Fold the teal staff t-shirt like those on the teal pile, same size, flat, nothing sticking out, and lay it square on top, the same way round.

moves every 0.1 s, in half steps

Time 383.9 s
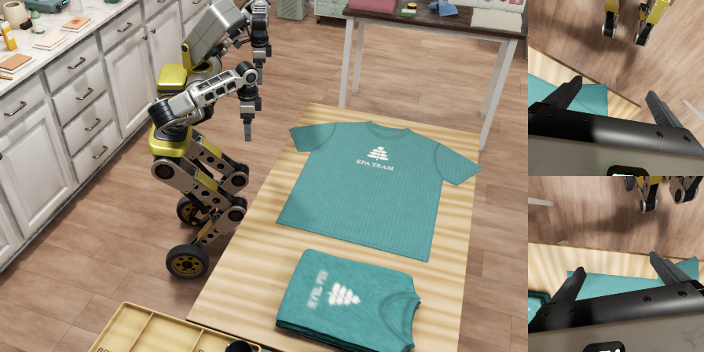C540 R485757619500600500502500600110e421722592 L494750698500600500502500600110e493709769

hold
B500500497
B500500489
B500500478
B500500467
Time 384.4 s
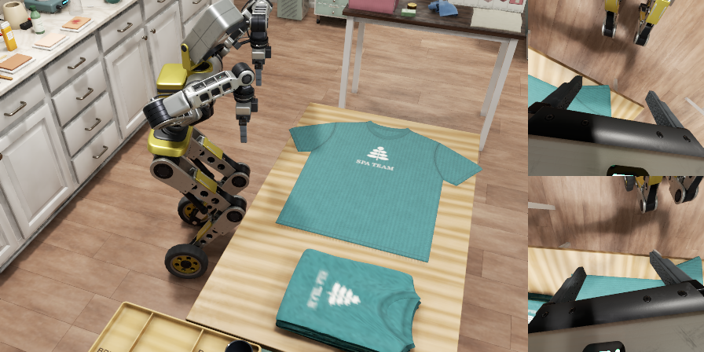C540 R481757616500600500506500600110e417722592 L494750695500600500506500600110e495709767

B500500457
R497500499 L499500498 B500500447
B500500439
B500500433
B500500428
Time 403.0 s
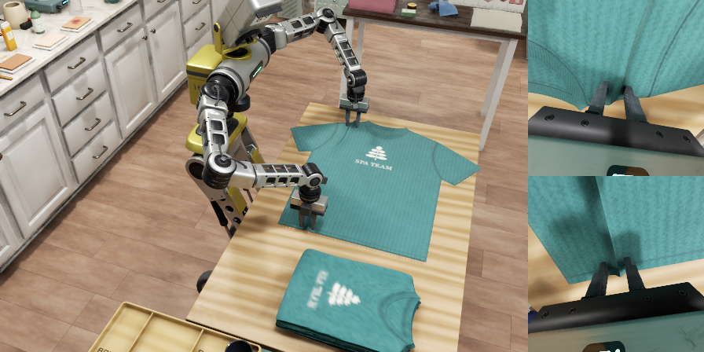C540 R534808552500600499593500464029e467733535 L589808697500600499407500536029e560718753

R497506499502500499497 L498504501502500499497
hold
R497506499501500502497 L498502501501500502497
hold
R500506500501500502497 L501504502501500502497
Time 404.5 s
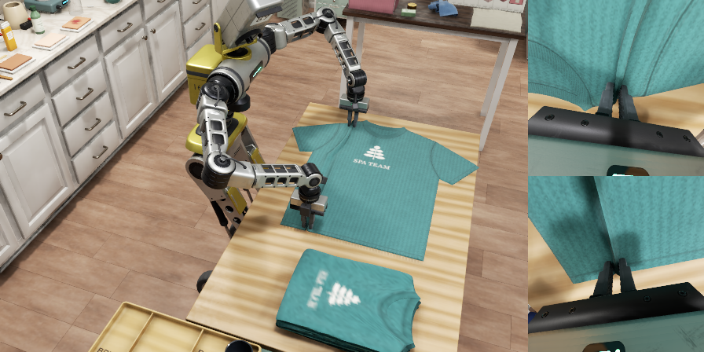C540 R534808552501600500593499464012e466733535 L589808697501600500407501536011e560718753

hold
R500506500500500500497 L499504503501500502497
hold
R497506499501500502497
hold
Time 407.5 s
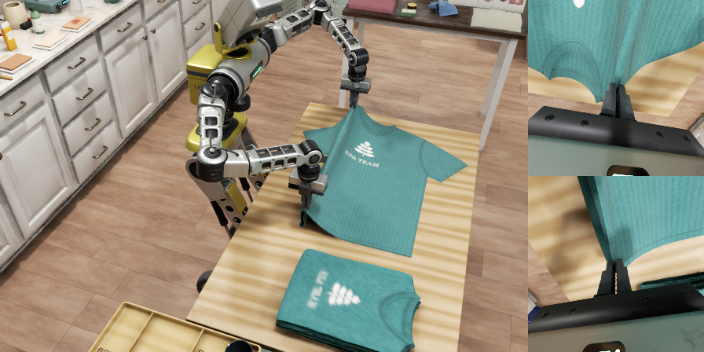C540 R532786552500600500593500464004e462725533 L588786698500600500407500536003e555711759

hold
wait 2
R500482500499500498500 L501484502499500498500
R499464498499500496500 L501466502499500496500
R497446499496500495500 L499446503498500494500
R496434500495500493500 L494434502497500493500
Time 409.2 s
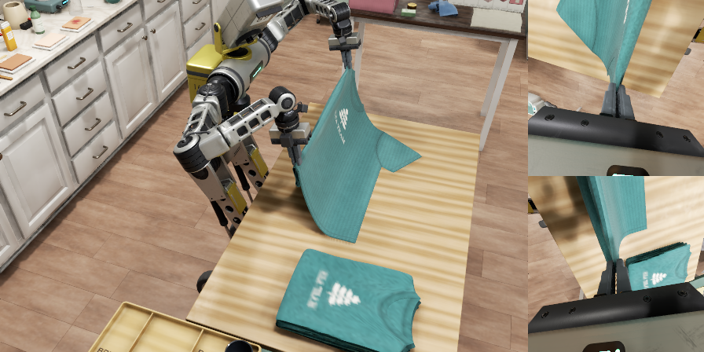C540 R522742556523597491591475466004e450716534 L579742702523597491409525535003e541707771

R463444514495500487500 L463442514497500486500
R463444514495500487500 L462444517497500486500
R468456512496500491500 L468458512496500491500
R478472509498500494500 L478472509498500494500
R489486504 L491486504
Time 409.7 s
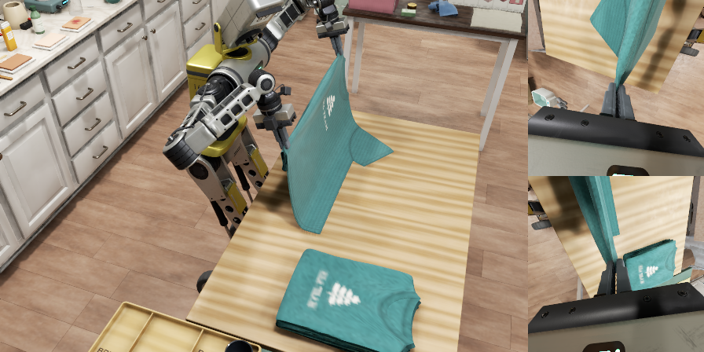C540 R514730559532594488588466467004e442715535 L571730705532594488412534534003e535709775

L496496501
hold
hold
hold
hold
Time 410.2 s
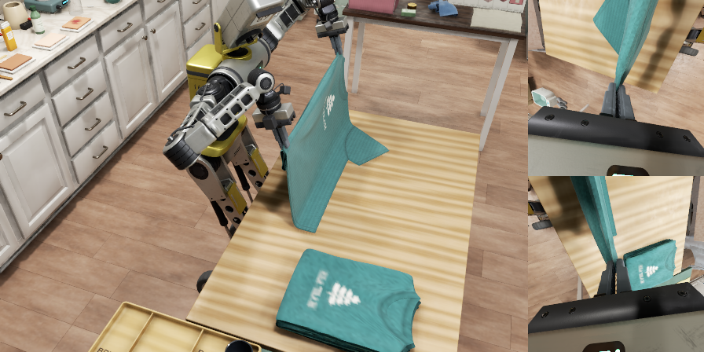C540 R514730559532594488588466467004e442715535 L570730705532594488412534534003e535709775

hold
hold
hold
hold
hold
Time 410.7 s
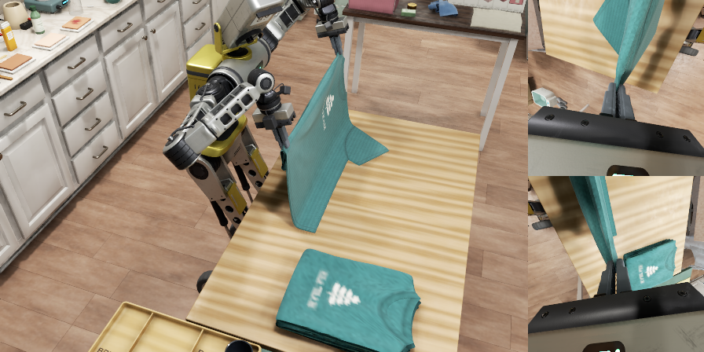C540 R514730559532594488588466467004e442715535 L570730705532594488412534534003e535709775

hold
hold
B494500500
B484500500
B472500500
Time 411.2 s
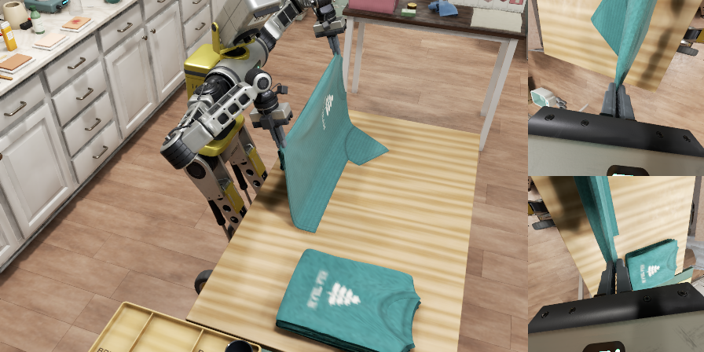C540 R511730560531594488588467466004e440715536 L567731706531594488412534534003e533709776

L497498503499500498500 B461500500
L499498503 B452500499
B444500499
B439500500
B435500500
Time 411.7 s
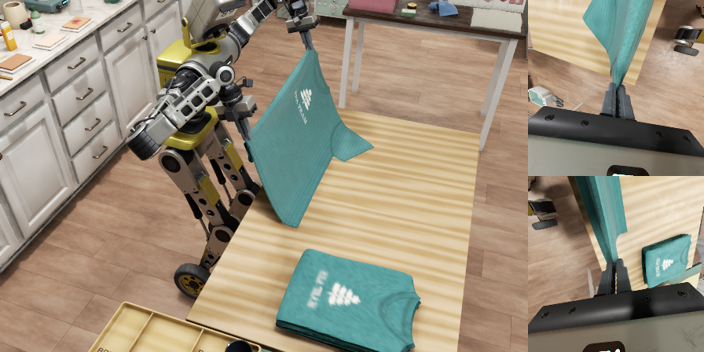C540 R483730571532594488588466466004e415715546 L540730717532594488412534534003e508709786

B434500500
B435500500
R499500498 B438500500
B442500500
B449500500
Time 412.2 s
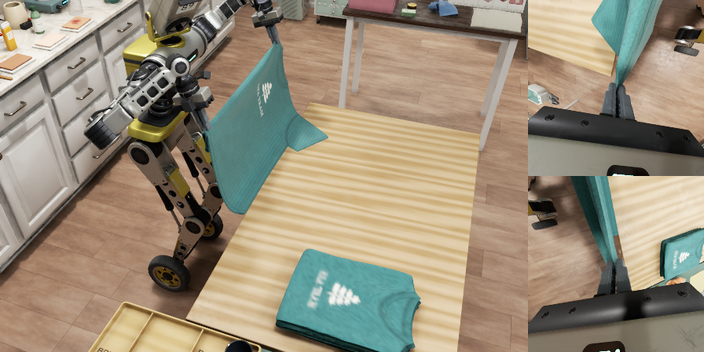C540 R452730583532594488588466466004e383715558 L508730730532594488412534534003e476709798

B457500500
B467500500
B478500500
B490500500
hold
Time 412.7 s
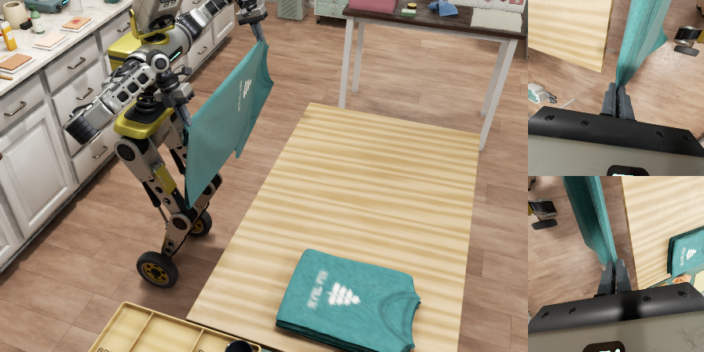C540 R439730588532594488588466466004e368715564 L496730734532594488412534534003e461709804

hold
L500500500
hold
hold
hold
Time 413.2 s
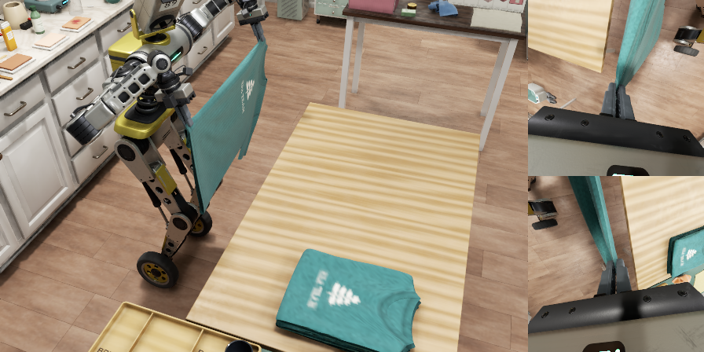C540 R440730588532594488588466466004e368715564 L496730734532594488412534534003e461709804

R500500500 L500500500
hold
hold
hold
hold
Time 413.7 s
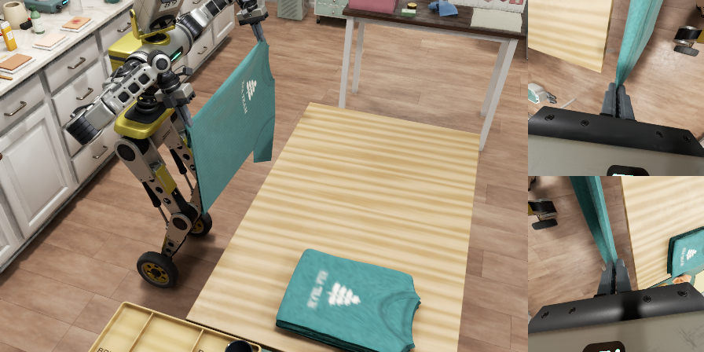C540 R440730588532594488588466466004e368715564 L496730734532594488412534534003e461709804

hold
hold
hold
hold
hold
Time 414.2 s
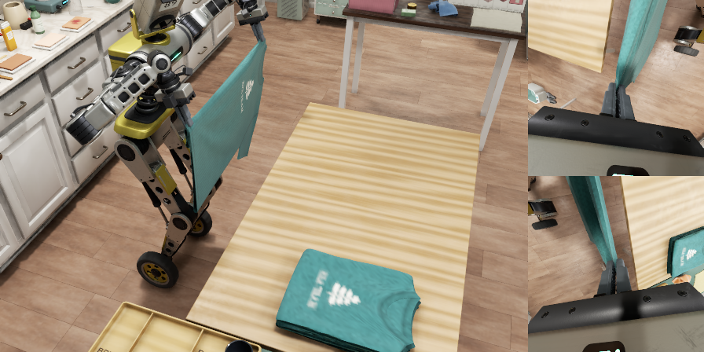C540 R440730588532594488588466466004e368715564 L496730734532594488412534534003e461709804

hold
hold
hold
hold
hold
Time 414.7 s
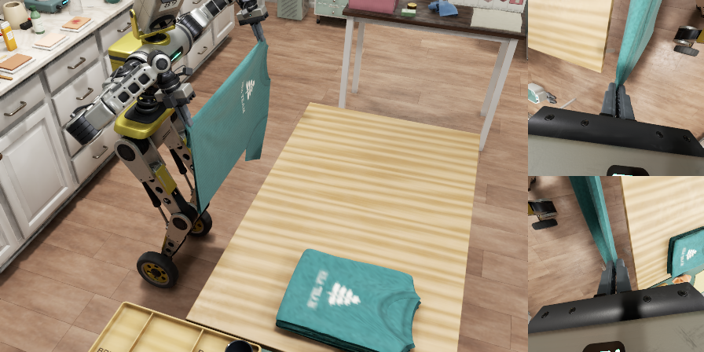C540 R440730588532594488588466466004e368715564 L496730734532594488412534534003e461709804

hold
hold
hold
hold
hold
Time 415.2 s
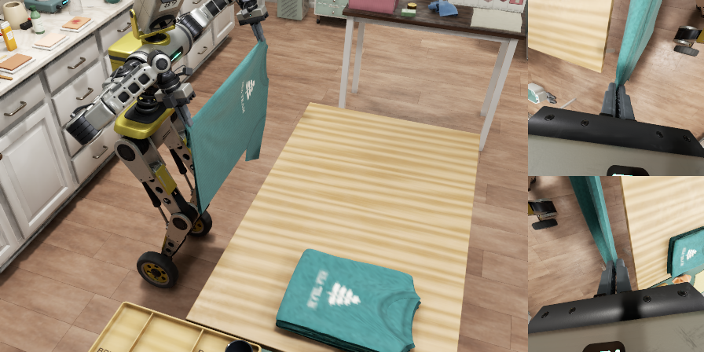C540 R440730588532594488588466466004e368715564 L496730734532594488412534534003e461709804

hold
hold
hold
hold
hold
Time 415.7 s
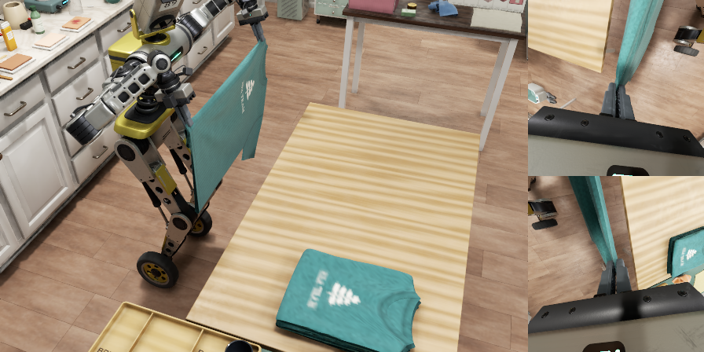C540 R440730588532594488588466466004e368715564 L496730734532594488412534534003e461709804

hold
hold
hold
hold
hold
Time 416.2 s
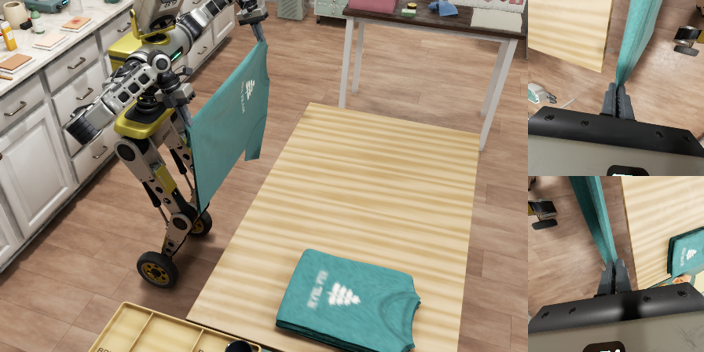C540 R440730588532594488588466466004e368715564 L496730734532594488412534534003e461709804

hold
hold
hold
hold
hold
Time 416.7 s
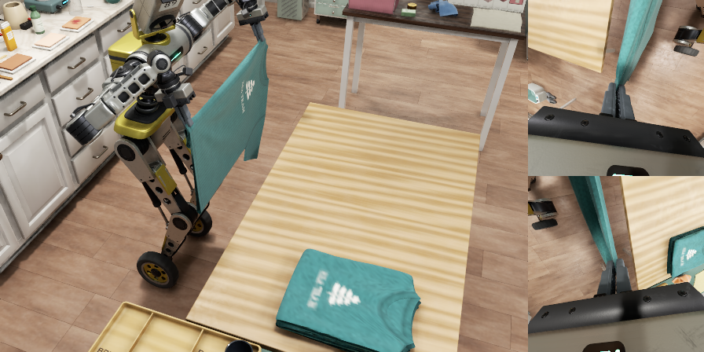C540 R440730588532594488588466466004e368715564 L496730734532594488412534534003e461709804

hold
hold
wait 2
B503500500
B509500500
B519500500
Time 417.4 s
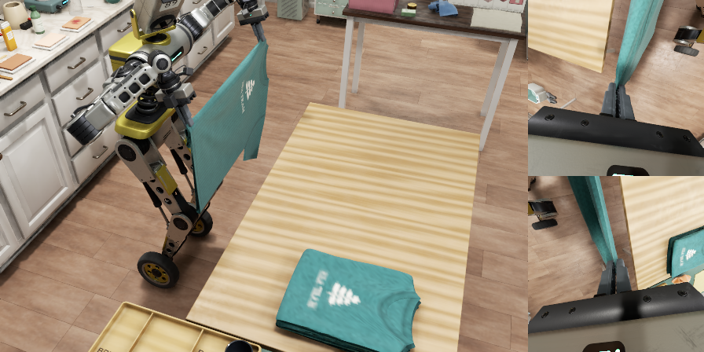C540 R441730588532594488588466466004e369715563 L497730734532594488412534534003e463709803

B529500500
B538500500
B546500500
B554500500
B559500500
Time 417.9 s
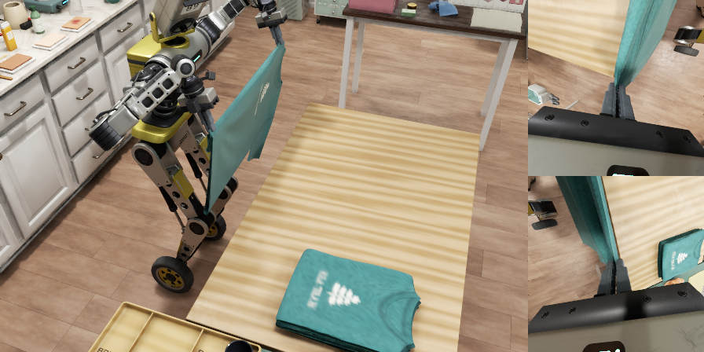C540 R461730580532594488588466466004e390715556 L518730726532594488412534534003e483709796

B563500500
B566500500
B568500500
B569500500
B567500500
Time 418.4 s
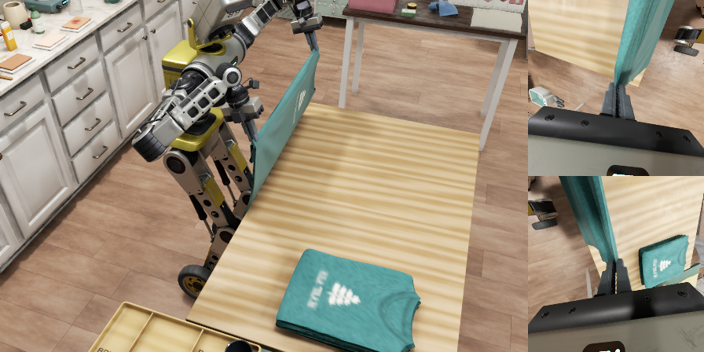C540 R495730566532594488588466466004e423715542 L551730712532594488412534534003e516709782

B564500500
B559500500
B554500500
B547500500
B539500500
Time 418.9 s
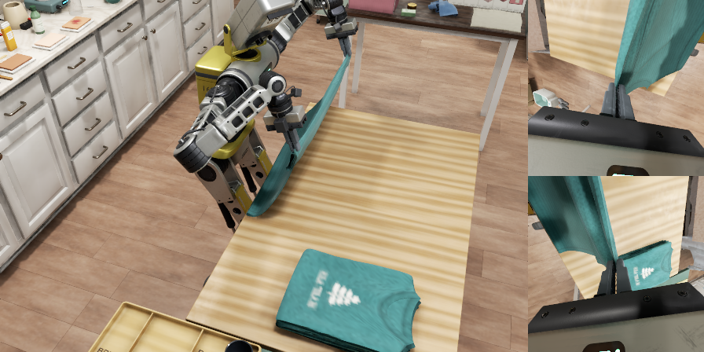C540 R524730555532594488588466466004e452715531 L581730701532594488412534534003e545709771

B530500500
B521500500
B511500500
hold
hold
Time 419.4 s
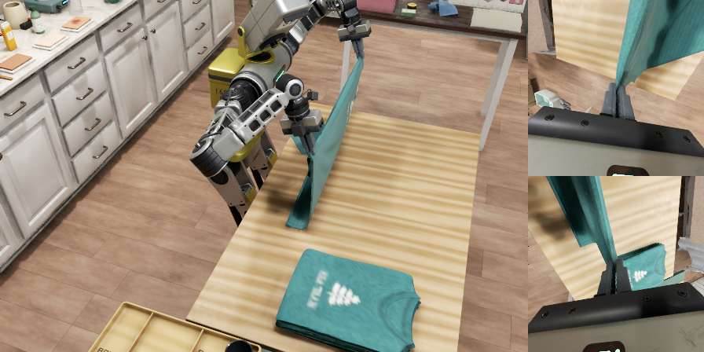C540 R533730551532594488588466466004e461715527 L590730697532594488412534534003e554709767

hold
hold
hold
hold
hold
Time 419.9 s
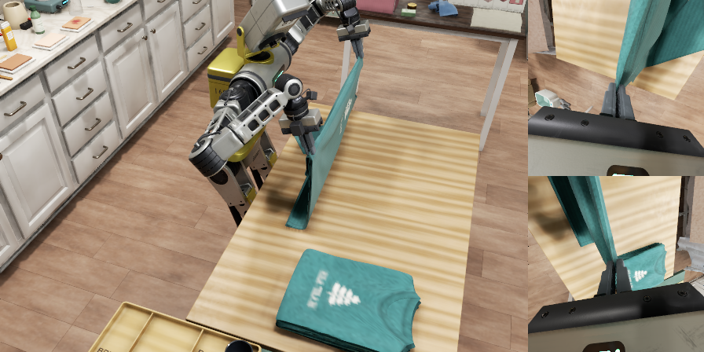C540 R533730551532594488588466466004e461715527 L589730697532594488412534534003e554709767

R500500500 L500500500
hold
hold
hold
hold
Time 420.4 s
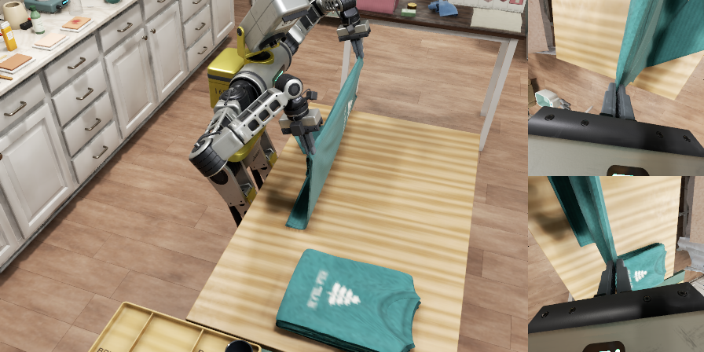C540 R533730551532594488588466466004e461715527 L589730697532594488412534534003e554709767

hold
hold
hold
hold
hold
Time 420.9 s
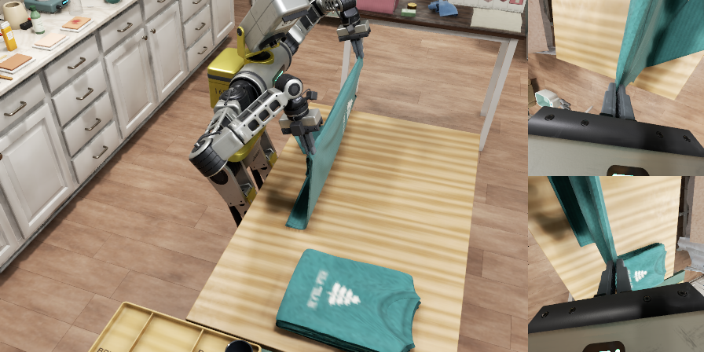C540 R533730551532594488588466466004e461715527 L589730697532594488412534534003e554709767

hold
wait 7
R511506496 L511506496
R524514491501500502500 L522514491501500502500
R537522486 L534522487501500504500
R542528482501500502500 L541526484
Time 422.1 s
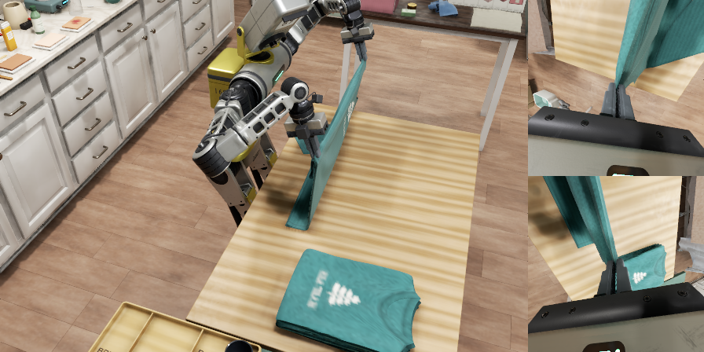C540 R538733550531595489588467466004e464715527 L594733696530595488412533534003e556708766

R544530481501500502500 L543530483501500502500
R545530483501500504500 L543532483501500502500
R547532482 L544532485501500502500
R545532483499500503500 L544532485501500504500
R542532482499500503500 L541532484
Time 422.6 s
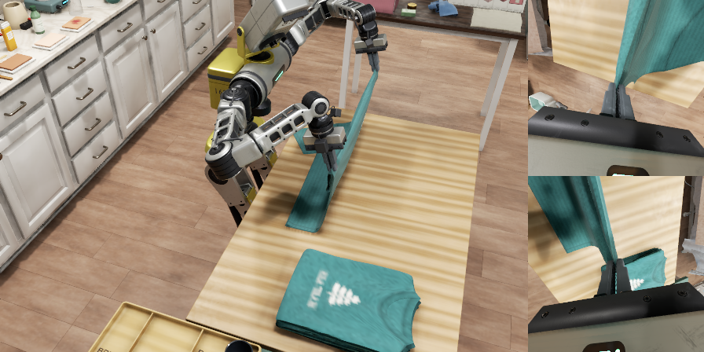C540 R550742545527596490589471466004e473716526 L605742691527596489411529534003e562706761

R543532483501500502500 L541532484501500502500
R543534483501502502500 L539534485501500502500
R543534483501502502500 L539534485501500502500e521488477
R540536482501500504500 L539534485501500504500e523492476
R538536483 L539534485e524496474
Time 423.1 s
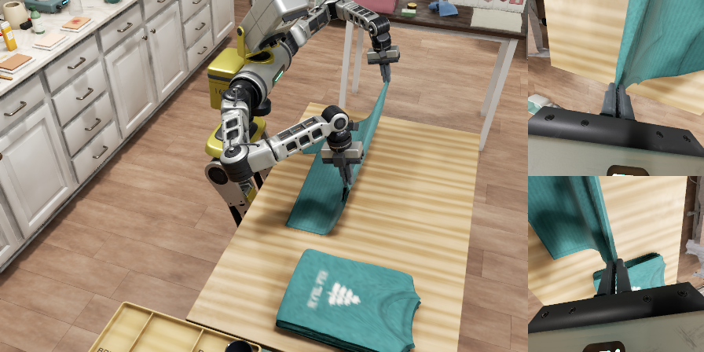C540 R562751540524597491590474465004e482719526 L616751687524597490410526535003e568705755

R539536485501500502500 L539538485501500502500
R539538485501500502500 L539536485501500502500
R539538485499500503500e534502504 L537538486501500504500
R537538486500500504500 L537538486
R535538486 L537540486501500502500
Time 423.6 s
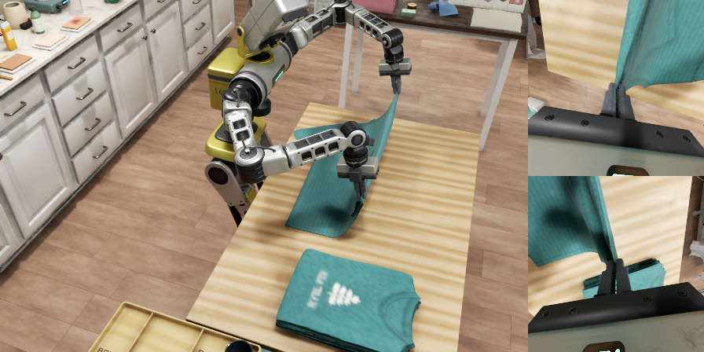C540 R572762536521597492591477465004e491721527 L627762683521597491409523535003e575705748

R535542485501500502500 L535542486501500502500
R535542485501500502500 L535542486503500501500
R535542486501500504500 L536542488503500501500
R535544486 L534544489501500504500
R534544487501500502500 L534544487
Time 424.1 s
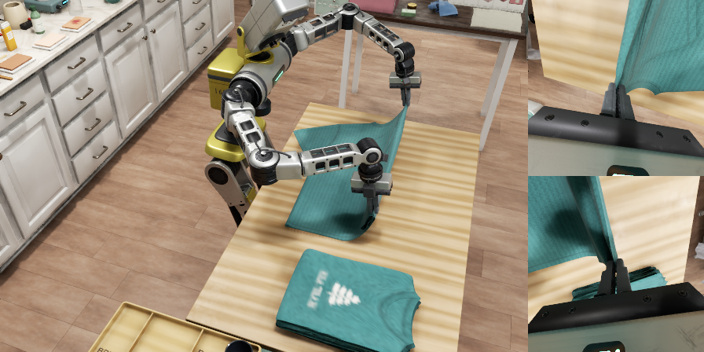C540 R582773533518598493592480465004e500725530 L637773679518598493409520535003e582708739

R534544487501500502500 L533544485501500502500
R534544487501500504500 L534544487501500504500
R532546488501500504500 L532546488501500504500
R530546489501500504500 L532546488501500504500
R531546486501500504500 L530546489501500504500
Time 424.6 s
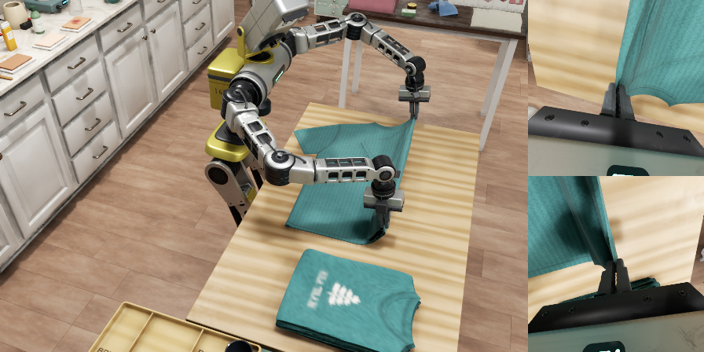C540 R591786529515599495592484465004e510729534 L645786676515599494408516536003e587714728

R529546487500500506500 L530546489502500506500
R530548489500500506500 L530546489504500505500
R530548489501502504500 L530546489502500506500
R528548489501502504500 L528548489
R526546490 L526548490
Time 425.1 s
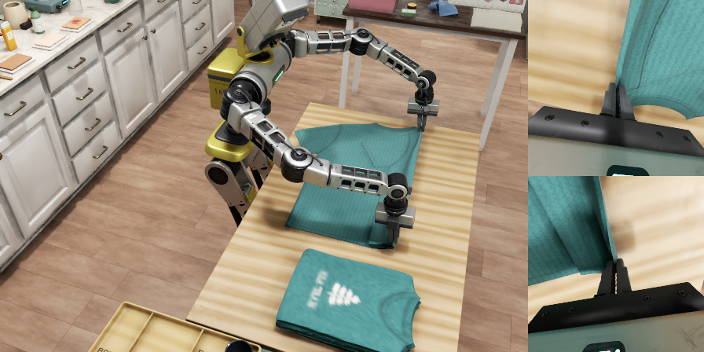C540 R599799526510599497593490464004e524734544 L653799673509599496407510536003e591724714

R521538492 L521538494502500499500
R512526493 L513526495
R505512496 L507512497
R502504499
hold
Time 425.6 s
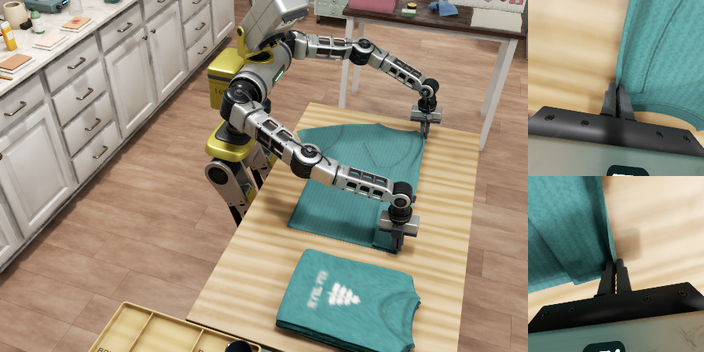C540 R602805525510599496593489464004e529737550 L657805672510599496407510536003e591729707

L500500500
hold
R499500498500500500540 L500500500500500500540
L500500500500500500540
R502498499 L500498500500500500522
R501492502 L500494500
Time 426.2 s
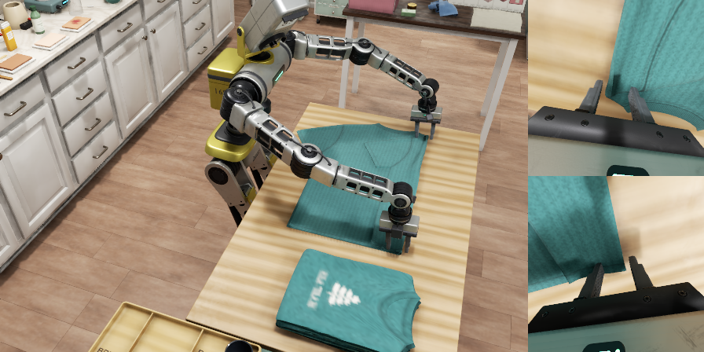C540 R602805525510599496593490464044e530737551 L657805671510599496407510536045e591729707

R501486502 L500488500
R499476498 L498476501
R498464501 L498462501
R494444502501500502500 L494444502
R489430504 L489432504501500502500
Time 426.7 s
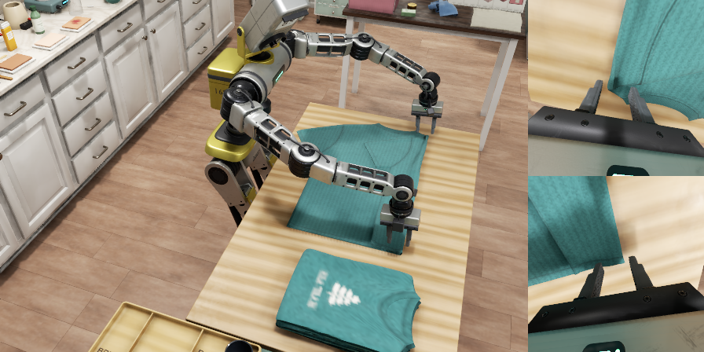C540 R601796525509599496593490464044e527733547 L656796672510599496407511536045e591724711

R471428513502500506500 L470434511502500506500
R448436522503500507500 L451442517503500507500e493450548
R430444531504500509500 L434450523504500509500
R417450536505500509500 L423458528504500509500
R414458537505500509500 L418468532504500509500
